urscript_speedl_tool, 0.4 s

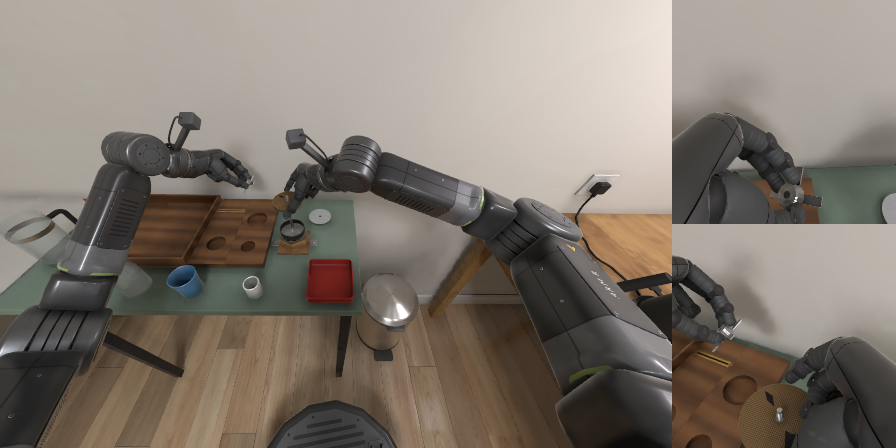R -107 338 412, -61 79 -9, -14 0 99, 56, tips 15 -1 125, 15 94 126, 6 44 74, -10 40 66, -22 39 59. L -232 339 487, 60 79 14, 23 0 -97, 15, tips 14 -32 124, 23 -61 125, 6 -63 125, -11 -43 56, -22 -42 51. Base. Camera 500, 1 71 70, 100 -2 0

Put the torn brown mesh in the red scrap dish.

speedl(in_tool([0.000, 0.000, 0.000, 0.00, 0.00, 0.00]), a=5) # right
rq_move(177) # right
set_thumb([0.000, 0.028, 0.000]) # right
set_index([0.000, -0.029, 0.000]) # right
set_middle([0.000, 0.000, -0.009]) # right
set_ring([0.002, 0.000, -0.008]) # right
set_little([0.002, -0.001, -0.007]) # right
speedl(in_tool([0.000, 0.000, 0.000, 0.00, 0.00, 0.00]), a=5) # left
rq_move(254) # left
set_thumb([0.000, 0.000, 0.000]) # left
set_index([0.000, 0.000, 0.000]) # left
set_middle([0.000, 0.000, 0.000]) # left
set_ring([0.000, 0.000, 0.000]) # left
set_little([0.000, 0.000, 0.000]) # left
set_base([0.000, 0.000, 0.000])
